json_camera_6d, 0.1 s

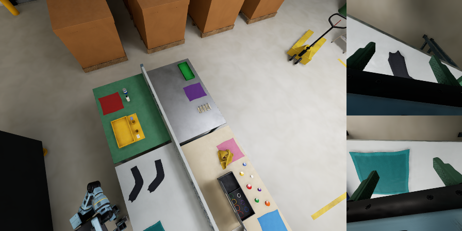R -392 1244 1366, -5 37 93, -62 -74 26, 110. L -601 971 1469, -5 37 93, -62 -74 26, 110. Base. Camera 1970, 5 -37 -93
{"right": {"position": [-0.392, 1.244, 1.366], "rotation": [-0.787, 0.559, -0.261, -0.615, -0.743, 0.263], "gripper": 0.110}, "left": {"position": [-0.601, 0.971, 1.469], "rotation": [-0.786, 0.560, -0.263, -0.617, -0.742, 0.264], "gripper": 0.110}, "base": [0.000, 0.000, 0.000]}

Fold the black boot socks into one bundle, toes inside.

{"right": {"position": [-0.392, 1.243, 1.366], "rotation": [-0.787, 0.559, -0.262, -0.615, -0.743, 0.264], "gripper": 0.110}, "left": {"position": [-0.601, 0.971, 1.470], "rotation": [-0.786, 0.560, -0.263, -0.617, -0.741, 0.265], "gripper": 0.110}, "base": [0.014, 0.028, -0.034]}
